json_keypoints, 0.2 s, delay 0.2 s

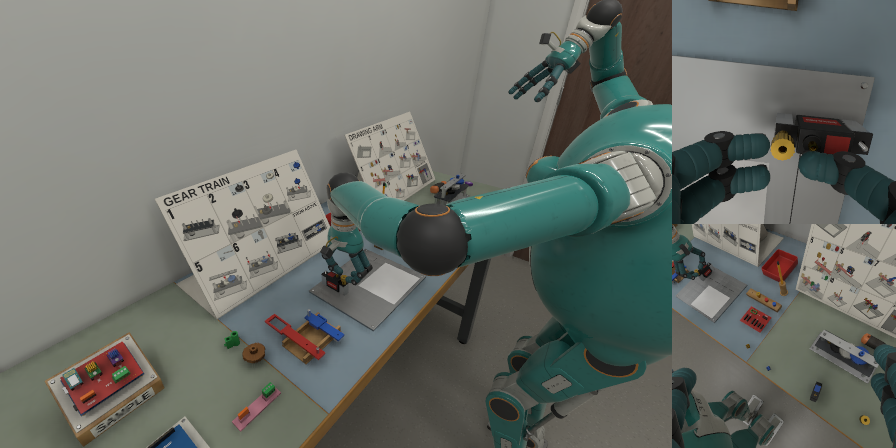R 286 -199 407, 45 44 -78, 61 -79 -9, 126, tips 0 -75 146, 12 74 147, -12 74 147. L 447 394 51, -1 0 -100, 100 6 -1, 18, tips 0 18 130, 12 -17 131, -12 -16 130. Base. Camera 30 897 589, 57 -64 -51, -76 -65 -2
{"right": {"points": [232.3, -251.5, 500.3, 241.9, -141.2, 413.8, 330.7, -256.4, 400.1], "thumb": [0.0, -74.9, 145.6], "index": [11.5, 73.6, 146.7], "middle": [-11.5, 73.6, 146.7]}, "left": {"points": [448.5, 394.3, 171.2, 466.4, 394.9, 51.0, 428.4, 392.7, 51.4], "thumb": [0.0, 18.4, 129.8], "index": [11.5, -17.3, 130.9], "middle": [-11.5, -16.3, 130.1]}, "base": [0.0, 0.0, 0.000]}

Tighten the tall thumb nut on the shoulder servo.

{"right": {"points": [232.4, -251.4, 500.3, 242.0, -141.2, 413.8, 330.8, -256.4, 400.2]}, "left": {"points": [451.6, 397.4, 170.2, 466.1, 407.7, 50.0, 433.6, 387.3, 50.4], "thumb": [0.0, 18.1, 128.8], "index": [11.5, -17.9, 130.4], "middle": [-11.5, -16.1, 130.3]}, "base": [0.1, -0.3, -0.001]}
